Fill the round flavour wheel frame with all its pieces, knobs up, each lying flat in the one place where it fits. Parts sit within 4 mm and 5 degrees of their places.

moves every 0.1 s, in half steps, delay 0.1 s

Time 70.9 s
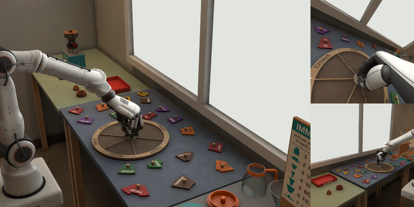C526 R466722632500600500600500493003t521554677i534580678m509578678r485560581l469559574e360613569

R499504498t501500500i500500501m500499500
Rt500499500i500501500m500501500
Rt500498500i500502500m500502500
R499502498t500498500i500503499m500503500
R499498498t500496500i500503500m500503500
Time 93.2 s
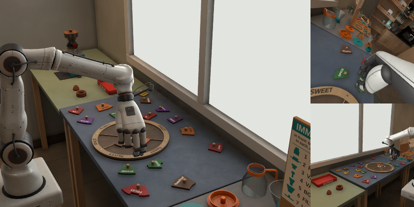C526 R477711572500600501524501403017t521547676i534585678m509586678r486557594l470555585e370614572

R505514395496516500500
R505514400496514500500
R504516411497512499500
R504516432497510499500
R503520456
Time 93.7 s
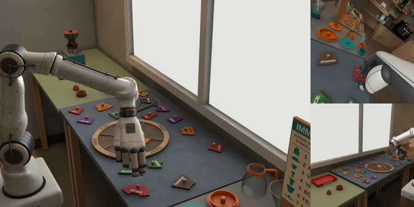C526 R479714546500600502512501401017t521547676i534585678m509586678r486557594l470555585e373614570

R502520478
R502512493497502499500
hold
hold
R498500501
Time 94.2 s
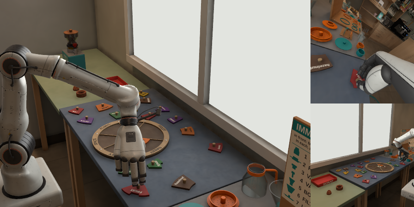C526 R479718541501600500510500400017t521547676i534585678m509586678r486557594l470555585e374614570

R498502501
R498508501
R497518503
R497524503
R498522501t500502500i500498500m500497500
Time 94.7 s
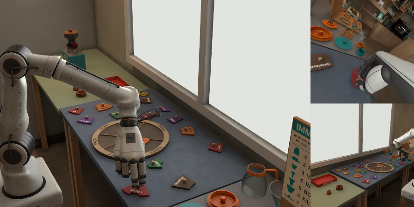C526 R479721542500600500510500400017t521547676i534585678m509586678r486557594l470555585e376615570

R500516500t500504500i500495500m500495500
R500510500t500504500m500495500
Rt500504500i500495500m500495500
R498502501t500504500i500495500m500495500
Rt500504500i500495500m500495500
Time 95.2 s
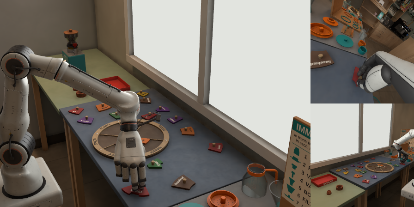C526 R479724542501600500510500400006t521552676i534580678m509579678r486557594l470555585e377615570

Rt500501499i500499499m500499499
Rt500505498i499498498m500499498r500500498l501501498
Rt501506498i499498499r500500496l501501496
Rm500498499r500500496
Rr500500496l501501496
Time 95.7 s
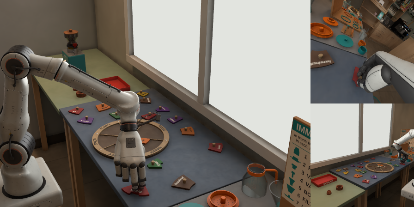C526 R479724542501600500510500400004t521553676i534578678m509578677r486557591l470556582e377615570

R500492500i499497499r500500496l501501497
R498478501500498500500r500501496l500501497
R499462509500492500500r500501496l500501497
R499450520500484500500
R499452532500476500500r500501497l500501497
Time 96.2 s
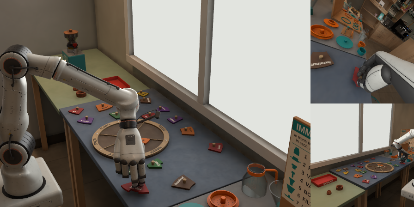C526 R479719543500600500514500401004t521553676i534578678m509578677r486558584l470558576e372614570

R497470544500470500500
R497486548500464500500t500505499r499502498
R498492550500462500500
R499492548500464500500
R499494548500464500500
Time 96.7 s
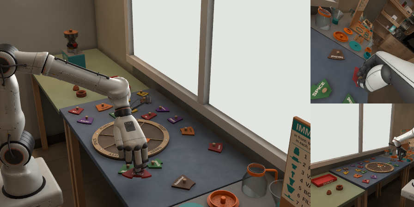C526 R479712555500600499543499410003t521553676i534578678m509578678r486560582l469559574e362613570

R498492550502464499500
R498492550502464499500
R499492548502464499500
R499492548503462501500
R499490548502462499500
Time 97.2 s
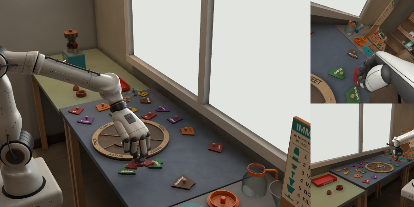C526 R478711569500600499571499430003t521553676i534578678m509578678r485560582l469559574e354614568

R498492550502464499500
R497494548502464499500
R500494549502462499500
R500494549502464499500
R499496548502464499500
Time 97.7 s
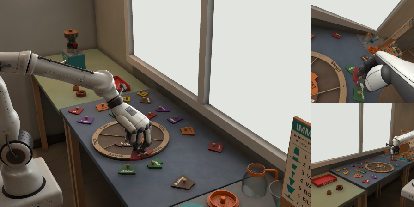C526 R478709583500600499591499459003t521553676i534578678m509578678r485560582l469559574e350614566

R499498548502462499500
R499500548503464501500
R500500549503464501500
R500502549504464499500
R498504550504462499500
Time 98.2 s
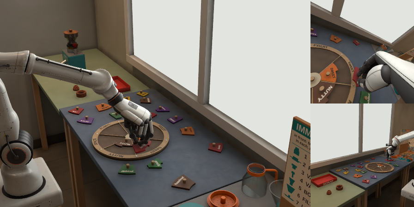C526 R478709596500600499600500492003t521553676i534578678m509578678r485560582l469559574e349614566

R498504550503462501500
R500504549503464501500
R499506548502464499500
R500508549502464499500
R500506549504464500500
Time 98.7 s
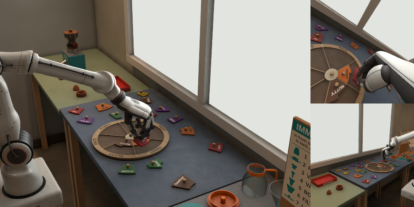C526 R477711610500600498596500527003t521553676i534578678m509578678r485560582l469559574e353614567

R500506549504464500500
R500506549503462501500
R498506550503462501500
R500504549504464500500
R499504548504464500500
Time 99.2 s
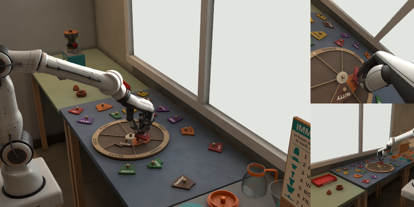C526 R477713623500600499581501559003t521553676i534578678m509578678r485560582l469559574e361613570

R499504548503464501500
R498508546503466501500
R500516539503472501500
R500522528503480501500
R500524517503488501500
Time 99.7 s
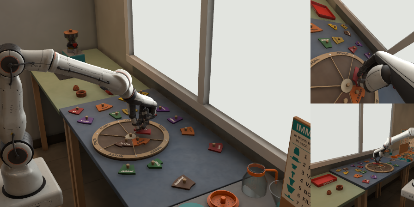C526 R477716635500600499560501580003t521553676i534578678m509578678r485560582l469559574e371614573

R498518507502494499500
R498510501502498499500
hold
hold
hold
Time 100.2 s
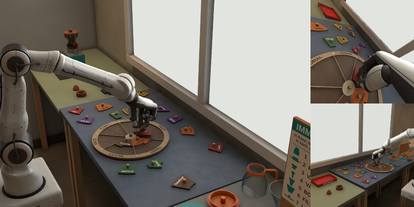C526 R477719637500600500556500583003t521553676i534578678m509578678r485560582l469559574e373614574

R501500497503502501500
R501504497503504503500
R500506500
R500508500
R497508499
